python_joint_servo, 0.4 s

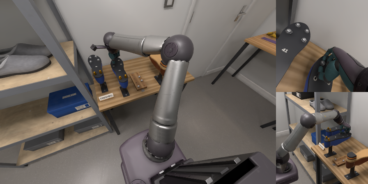R joints 33 36 57 82 -57 51 47, 657 30 166, -1 -1 -100, 99 -17 -1, 12, tips 19 28 106, 18 66 107, 7 43 64, -10 40 58, -22 40 53. Torso joints 508. Base. Camera 10 123 626, 56 -25 -79, -40 -91 0
arm.servo_j([0.572, 0.637, 1.002, 1.425, -1.001, 0.887, 0.817])
arm.gripper.move(0.012)
arm.move_thumb(0.019, 0.028, 0.106)
arm.move_index(0.018, 0.066, 0.107)
arm.move_middle(0.007, 0.043, 0.064)
arm.move_ring(-0.010, 0.040, 0.058)
arm.move_little(-0.022, 0.040, 0.053)
torso.move(0.508)
base.move(0.000, 0.000, 0.000)

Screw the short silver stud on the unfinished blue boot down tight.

arm.servo_j([0.772, 1.022, 1.451, 1.224, -0.787, 1.046, -0.385])
arm.gripper.move(0.013)
arm.move_index(0.017, 0.068, 0.108)
arm.move_middle(0.007, 0.043, 0.065)
arm.move_little(-0.021, 0.040, 0.053)
